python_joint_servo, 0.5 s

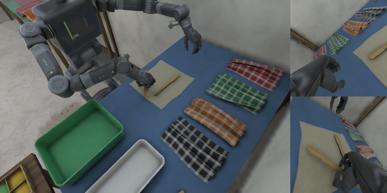R joints 67 17 -76 86 49 -59 25, 523 53 27, 0 0 -100, 72 69 0, 10, tips 18 29 106, 18 64 108, 6 45 63, -10 43 55, -22 42 51. L joints 61 55 -49 79 64 -63 9, 600 391 101, 0 0 -100, -99 14 0, 35, tips 15 -22 125, 21 -71 126, 4 -71 125, -12 -72 122, -27 -74 109. Torso joints 273. Base. Camera 999 -369 740, -48 39 -79, 74 66 -12
right.servo_j([1.161, 0.294, -1.324, 1.508, 0.856, -1.035, 0.444])
right.gripper.move(0.010)
right.move_thumb(0.018, 0.029, 0.106)
right.move_index(0.018, 0.064, 0.108)
right.move_middle(0.006, 0.045, 0.063)
right.move_ring(-0.010, 0.043, 0.055)
right.move_little(-0.022, 0.042, 0.051)
left.servo_j([1.064, 0.957, -0.851, 1.381, 1.117, -1.098, 0.154])
left.gripper.move(0.035)
left.move_thumb(0.015, -0.022, 0.125)
left.move_index(0.021, -0.071, 0.126)
left.move_middle(0.004, -0.071, 0.125)
left.move_ring(-0.012, -0.072, 0.122)
left.move_little(-0.027, -0.074, 0.109)
torso.move(0.273)
base.move(0.000, 0.000, 0.000)

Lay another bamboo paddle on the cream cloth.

right.servo_j([1.138, 0.166, -1.341, 1.506, 0.595, -1.231, 0.870])
right.gripper.move(0.000)
right.move_thumb(0.018, 0.033, 0.105)
right.move_index(0.019, 0.060, 0.106)
right.move_ring(-0.010, 0.043, 0.056)
right.move_little(-0.021, 0.041, 0.051)
left.servo_j([1.061, 0.955, -0.852, 1.378, 1.116, -1.095, 0.153])
left.move_little(-0.027, -0.073, 0.109)
torso.move(0.274)
